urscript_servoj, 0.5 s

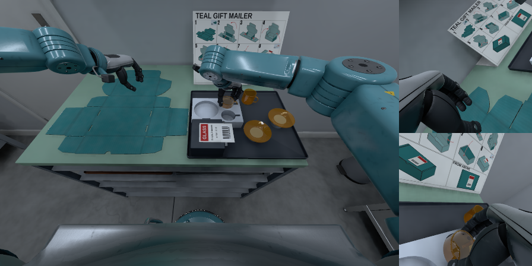R joints 96 13 -94 80 55 -104 120, 590 -115 60, 0 0 -100, 57 -82 0, 48, tips 15 16 124, 21 79 126, 4 79 125. L joints -47 127 47 107 64 -30 53, 598 239 138, 19 -7 -98, -92 33 -21, 30, tips 15 -24 124, 21 -69 126, 4 -69 126. Torso joints 248. Base. Head 0 56. Camera 163 0 450, 56 0 -83, 0 -100 0
servoj([1.6747, 0.2332, -1.6349, 1.3969, 0.9600, -1.8174, 2.0881]) # right
rq_move(126) # right
set_thumb([0.015, 0.016, 0.124]) # right
set_index([0.021, 0.079, 0.126]) # right
set_middle([0.004, 0.079, 0.125]) # right
servoj([-0.8227, 2.2233, 0.8186, 1.8741, 1.1254, -0.5157, 0.9281]) # left
rq_move(175) # left
set_thumb([0.015, -0.024, 0.124]) # left
set_index([0.021, -0.069, 0.126]) # left
set_middle([0.004, -0.069, 0.126]) # left
set_torso([0.248])
set_base([0.000, 0.000, 0.0000])
set_head([0.0011, 0.9805])

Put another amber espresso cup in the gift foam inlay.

servoj([1.6751, 0.2350, -1.6346, 1.3983, 0.9604, -1.8175, 2.0876]) # right
rq_move(93) # right
set_thumb([0.015, 0.009, 0.125]) # right
set_index([0.021, 0.085, 0.125]) # right
set_middle([0.004, 0.085, 0.125]) # right
set_thumb([0.015, -0.025, 0.125]) # left
set_head([0.0035, 0.9780])
